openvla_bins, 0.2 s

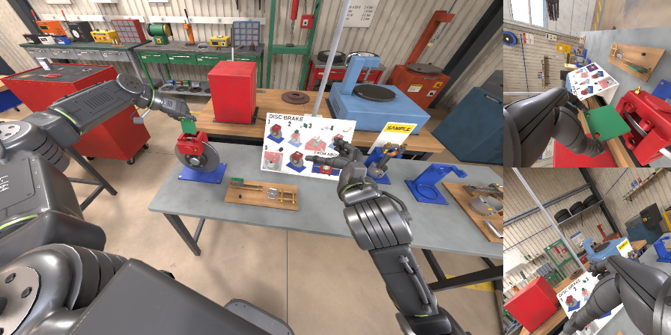R 178 -44 412, -51 -44 74, 84 -45 31, 81, tips 13 -10 103, 18 89 104, 3 90 105, -11 90 102, -24 88 86. L -255 -190 663, 11 12 99, -99 -8 12, 37, tips 14 -5 105, 13 -71 105, 5 -38 52, -9 -36 47, -19 -35 43. Base. Camera 1458, 0 -69 -72

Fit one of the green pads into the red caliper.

128 128 128 128 128 128 255 128 128 128 128 128 128 128 128 128 128 128 128 128 128 128 127 130 132 128 128 128 69 128 128 128 128 128 128 128 128 128 128 128 128 128 128 128 128 128 128
